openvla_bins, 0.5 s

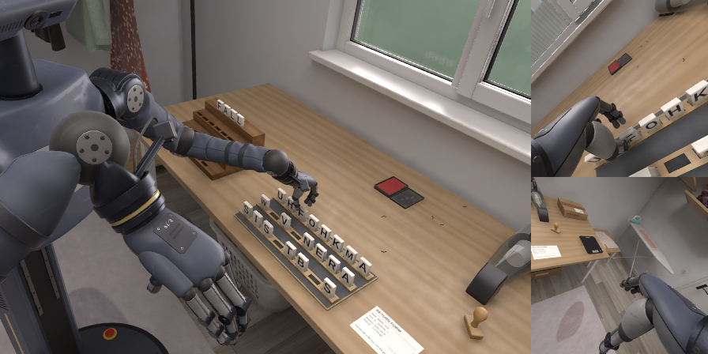R -83 151 508, -8 81 58, 93 27 -26, 96, tips 15 -12 123, 21 106 124, 4 106 125, -13 107 122, -28 104 102. L 118 84 1305, -1 79 62, -80 36 -48, 25, tips 15 -26 124, 23 -66 125, 7 -66 125, -10 -41 66, -21 -39 59. Base. Camera 1646, 8 -81 -58

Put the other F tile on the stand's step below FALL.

128 128 128 128 128 128 255 128 128 128 128 128 128 128 128 128 128 128 128 128 128 128 127 148 142 127 130 128 48 128 124 128 128 130 128 128 130 128 128 128 128 128 128 128 128 128 128
